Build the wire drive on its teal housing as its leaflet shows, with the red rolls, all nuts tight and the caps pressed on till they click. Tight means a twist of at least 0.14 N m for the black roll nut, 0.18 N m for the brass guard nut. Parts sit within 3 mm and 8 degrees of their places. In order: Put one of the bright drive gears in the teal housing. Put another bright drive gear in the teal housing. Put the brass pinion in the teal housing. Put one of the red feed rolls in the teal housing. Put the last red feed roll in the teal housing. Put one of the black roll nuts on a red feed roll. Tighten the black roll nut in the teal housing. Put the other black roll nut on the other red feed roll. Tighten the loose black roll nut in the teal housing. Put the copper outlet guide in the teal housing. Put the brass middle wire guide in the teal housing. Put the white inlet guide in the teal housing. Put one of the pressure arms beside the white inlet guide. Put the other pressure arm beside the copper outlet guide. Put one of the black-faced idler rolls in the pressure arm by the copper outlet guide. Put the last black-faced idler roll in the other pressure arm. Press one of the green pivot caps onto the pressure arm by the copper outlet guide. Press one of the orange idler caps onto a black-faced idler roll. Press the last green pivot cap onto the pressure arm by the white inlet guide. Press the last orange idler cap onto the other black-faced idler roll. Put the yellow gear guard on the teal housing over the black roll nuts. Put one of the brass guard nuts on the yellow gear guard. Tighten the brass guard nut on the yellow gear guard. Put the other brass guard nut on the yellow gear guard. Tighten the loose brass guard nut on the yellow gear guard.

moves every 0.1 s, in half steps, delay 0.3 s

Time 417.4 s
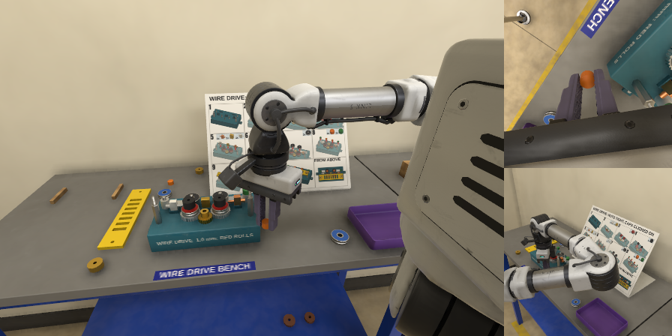C528 R507580348499600500417499555017e595526353

R424482588
R428500583
R438518573
R462538547
R484544523
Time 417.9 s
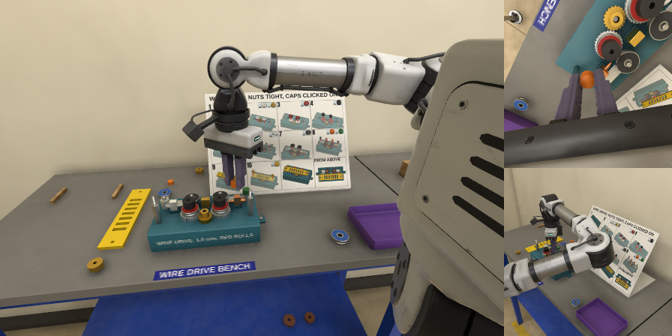C528 R489571368500600499417501555017e576522363

R496532505
hold
R500502500
hold
R501502502
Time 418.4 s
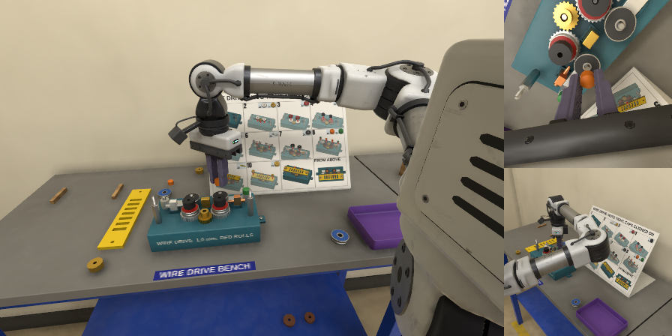C528 R482579376500600500417500555017e571526365

R501514502
R503526501
R503526501
R500518500
R500514500
